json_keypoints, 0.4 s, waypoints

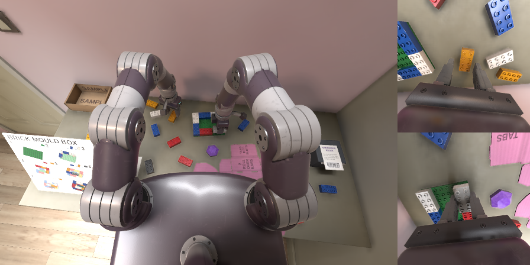R 435 -103 48, -1 0 -100, -100 -5 1, 30. L 523 129 57, 1 -1 -100, 39 92 0, 46. Base. Head 0 63. Camera 7 0 847, 45 0 -89, 0 -100 0
{"right": {"points": [436.1, -103.1, 167.9, 460.4, -101.7, 47.7, 410.3, -104.1, 48.0]}, "left": {"points": [522.4, 129.7, 177.2, 536.1, 159.5, 57.2, 510.6, 98.5, 57.3]}, "base": [0.0, 0.0, 0.000], "head": [-0.001, 1.099]}

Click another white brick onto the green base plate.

{"right": {"points": [435.3, -101.6, 152.3, 445.4, -100.8, 32.3, 425.4, -102.0, 32.3]}, "left": {"points": [522.5, 129.6, 177.2, 536.1, 159.5, 57.1, 510.6, 98.5, 57.2]}, "base": [0.1, 0.3, 0.000]}
